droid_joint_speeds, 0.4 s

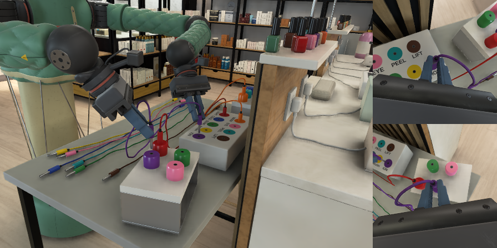R joints 88 47 -88 74 104 -54 -26, 1028 -327 182, 42 46 -78, 74 -67 0, 12. L joints 87 21 -93 84 58 -55 49, 983 -82 132, 59 -27 -76, -41 -91 0, 12. Torso joints 617. Camera 1424 -697 425, -57 72 -39, 77 63 4

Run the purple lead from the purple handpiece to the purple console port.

[0.03, -0.02, -0.09, -0.03, 0.01, -0.01, 0.00, 1.00, -0.03, 0.00, -0.01, 0.00, -0.03, 0.02, 0.01, 1.00, -0.003]
